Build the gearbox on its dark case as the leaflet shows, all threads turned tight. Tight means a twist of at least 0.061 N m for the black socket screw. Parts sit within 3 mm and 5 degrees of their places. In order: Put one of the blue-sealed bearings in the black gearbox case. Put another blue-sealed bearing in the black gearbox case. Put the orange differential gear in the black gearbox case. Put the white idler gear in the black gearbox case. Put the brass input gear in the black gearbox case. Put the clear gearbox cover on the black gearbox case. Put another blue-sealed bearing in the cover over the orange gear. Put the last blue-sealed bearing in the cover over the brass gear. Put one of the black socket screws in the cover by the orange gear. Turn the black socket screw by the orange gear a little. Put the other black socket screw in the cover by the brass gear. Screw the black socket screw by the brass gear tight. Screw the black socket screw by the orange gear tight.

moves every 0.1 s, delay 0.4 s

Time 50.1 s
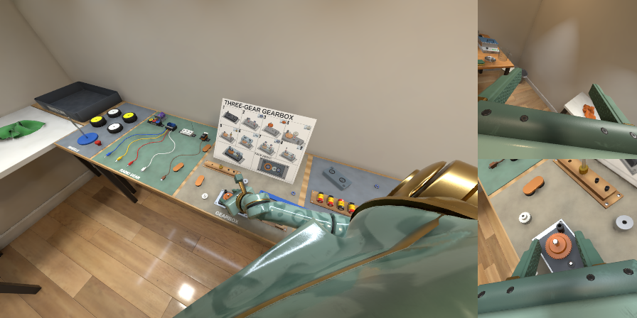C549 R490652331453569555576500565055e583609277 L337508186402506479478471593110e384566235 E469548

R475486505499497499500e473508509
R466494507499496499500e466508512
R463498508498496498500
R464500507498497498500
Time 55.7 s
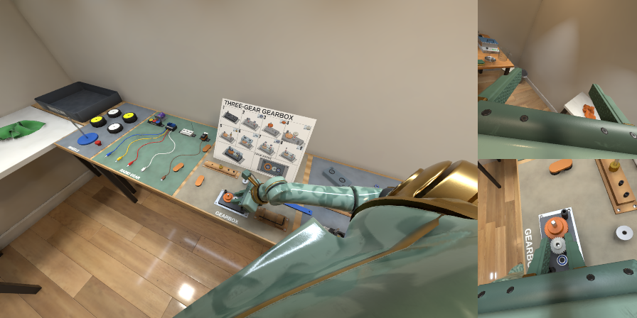C549 R497650327438573528541500591024e598594291 L337508186402506479478471593110e384566235 E469548

R500506499
R500504499
hold
hold
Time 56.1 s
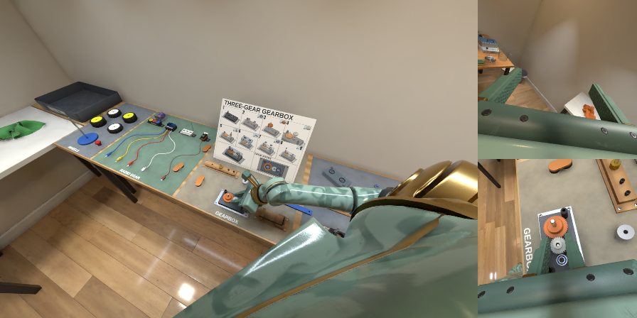C549 R497652327438573528541500591024e598594291 L337508186402506479478471593110e384566235 E469548

R500501500499500500515
hold
hold
hold
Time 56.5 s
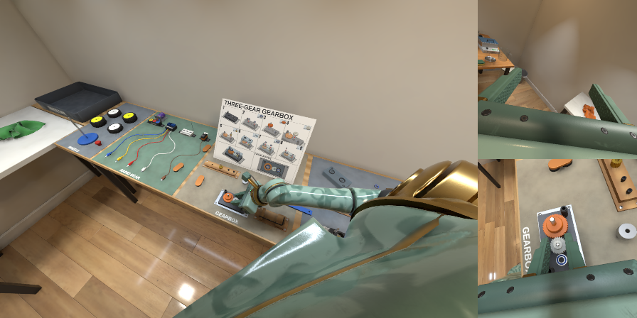C549 R497653327438573528541500591024e598595291 L337508186402506479478471593110e384566235 E469548

R500496500
R500490500
R500483500
R500478500
R497477508500503500500
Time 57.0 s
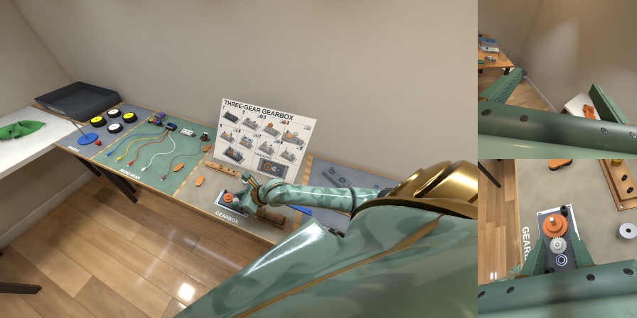C549 R497653327438573528541500591039e598595291 L337508186402506479478471593110e384566235 E469548

R492480522501508500500e489507503
R487486535501513501500e479516502
R483493543500516501500e470521504
R482497547500517501500e463521505
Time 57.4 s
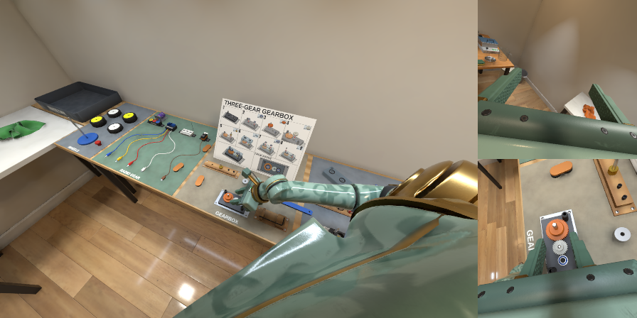C549 R497647327438573528541500591039e599593293 L337508186402506479478471593110e384566235 E469548

R482498548501518501500
R482498547501518500500
R482498547501518500500
R483499546501517500500
